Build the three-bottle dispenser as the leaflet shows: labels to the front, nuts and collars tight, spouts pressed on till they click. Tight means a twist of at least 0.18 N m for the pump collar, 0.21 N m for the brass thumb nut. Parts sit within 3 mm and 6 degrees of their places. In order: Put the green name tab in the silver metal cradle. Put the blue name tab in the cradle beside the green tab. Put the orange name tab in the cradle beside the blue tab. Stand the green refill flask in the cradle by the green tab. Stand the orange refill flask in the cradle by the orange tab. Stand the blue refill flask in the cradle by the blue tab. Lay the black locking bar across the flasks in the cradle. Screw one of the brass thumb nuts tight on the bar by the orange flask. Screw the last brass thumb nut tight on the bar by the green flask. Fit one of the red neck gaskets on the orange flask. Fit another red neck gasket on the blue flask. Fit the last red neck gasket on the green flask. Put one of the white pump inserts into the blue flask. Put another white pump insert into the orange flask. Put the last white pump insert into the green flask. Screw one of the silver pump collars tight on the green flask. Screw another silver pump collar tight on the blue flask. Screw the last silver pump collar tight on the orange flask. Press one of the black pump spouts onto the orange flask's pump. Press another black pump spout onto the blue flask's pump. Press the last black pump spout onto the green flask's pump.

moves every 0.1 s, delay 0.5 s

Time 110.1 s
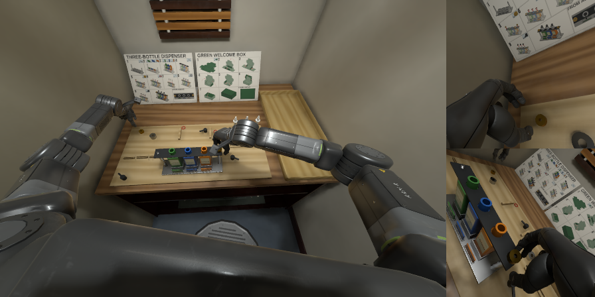C555 R500635344500600500445500583033t515523624i524572626m506571626r490540566l478539559e586585294 L378647396500600500544500410042t515482624i524425625m506425625r490460566l479461560e394584296

R534500514
R522501526
R501501524m499494498
R477499505t500499500i499496499m500499499
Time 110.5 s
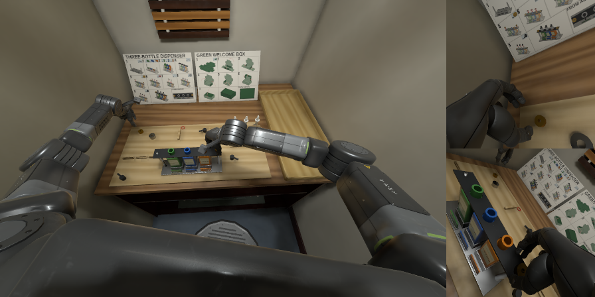C555 R492634339500600500445500583034t514522625i524571626m506571625r490540566l478539559e583586295 L378647395500600500544500410042t515482624i524425625m506425625r490460566l479461560e394584296

R468498484i500499500
R481498472t501500500e490509499
R502498473t505505500e508508493
R526499492e522501491
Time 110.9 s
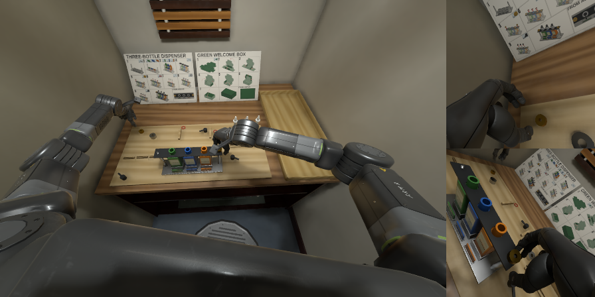C555 R500635344500600500445500583033t515523625i524572626m506571626r490540566l478539559e586584295 L378647396500600500544500410042t515482624i524425625m506425625r490460566l479461560e394584296

R534499514t500501500
R523500527
R501501524m499494499
R477499505m500499500
